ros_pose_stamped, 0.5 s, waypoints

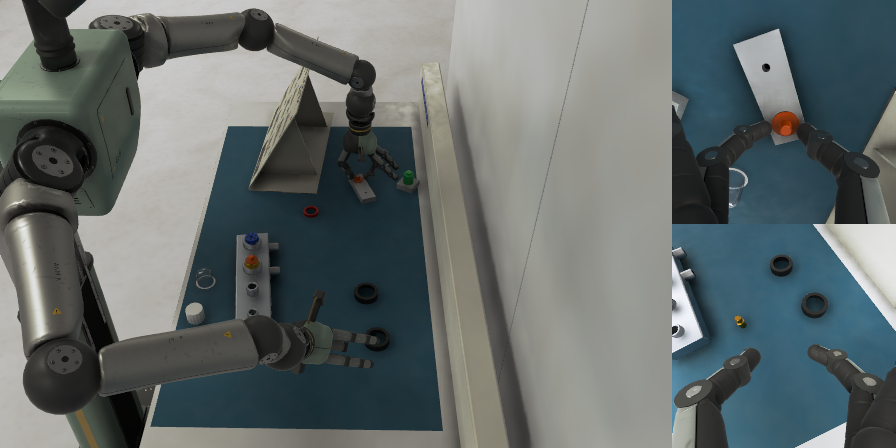R 523 -237 1042, 24 67 -71, 94 -34 1, 46, tips 0 -32 144, 23 102 129, 0 31 146, -23 102 129. L 595 432 937, -1 0 -100, -100 1 1, 24, tips 0 22 145, 23 -101 131, 0 -20 147, -23 -102 129. Base. Camera 583 -1103 2095, -3 75 -66, 100 2 -1
right_pose: {position: {x: 0.5234, y: -0.2368, z: 1.0416}, orientation: {x: -0.754, y: -0.533, z: -0.315, w: 0.219}}
right_gripper: {position: 0.0457}
right_thumb: {thumb_x: 0.0000, thumb_y: -0.0324, thumb_z: 0.1444}
right_index: {index_x: 0.0230, index_y: 0.1024, index_z: 0.1290}
right_middle: {middle_x: 0.0000, middle_y: 0.0310, middle_z: 0.1462}
right_ring: {ring_x: -0.0230, ring_y: 0.1024, ring_z: 0.1292}
left_pose: {position: {x: 0.5949, y: 0.4325, z: 0.9370}, orientation: {x: 0.702, y: -0.712, z: -0.005, w: 0.003}}
left_gripper: {position: 0.0236}
left_thumb: {thumb_x: 0.0000, thumb_y: 0.0216, thumb_z: 0.1453}
left_index: {index_x: 0.0230, index_y: -0.1007, index_z: 0.1309}
left_middle: {middle_x: 0.0000, middle_y: -0.0197, middle_z: 0.1468}
left_ring: {ring_x: -0.0230, ring_y: -0.1023, ring_z: 0.1291}
base: {forward: 0.0000, left: 0.0000, turn_left: 0.000}

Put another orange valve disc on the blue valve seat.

right_pose: {position: {x: 0.5232, y: -0.2367, z: 1.0416}, orientation: {x: -0.754, y: -0.533, z: -0.315, w: 0.219}}
right_gripper: {position: 0.0462}
right_thumb: {thumb_x: 0.0000, thumb_y: -0.0327, thumb_z: 0.1444}
right_middle: {middle_x: 0.0000, middle_y: 0.0316, middle_z: 0.1462}
right_ring: {ring_x: -0.0230, ring_y: 0.1024, ring_z: 0.1291}
left_pose: {position: {x: 0.5949, y: 0.4327, z: 0.9375}, orientation: {x: 0.702, y: -0.712, z: -0.005, w: 0.002}}
left_gripper: {position: 0.0074}
left_thumb: {thumb_x: 0.0000, thumb_y: 0.0127, thumb_z: 0.1453}
left_index: {index_x: 0.0230, index_y: -0.1029, index_z: 0.1289}
left_middle: {middle_x: 0.0000, middle_y: -0.0109, middle_z: 0.1469}
left_ring: {ring_x: -0.0230, ring_y: -0.1023, ring_z: 0.1290}
